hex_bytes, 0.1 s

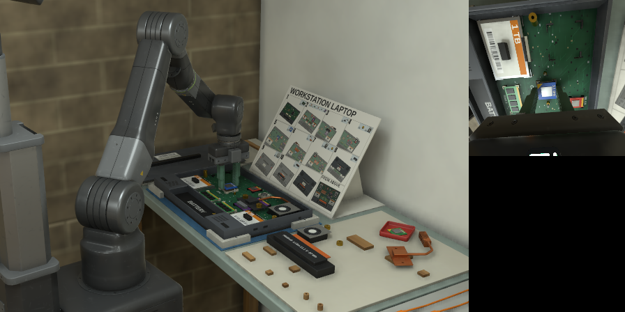R -11 789 1943, 0 100 0, 86 0 51, 37. Base. Camera 827, 0 34 94, 100 -1 0

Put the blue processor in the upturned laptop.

7FB7FF818800800800B45800800800
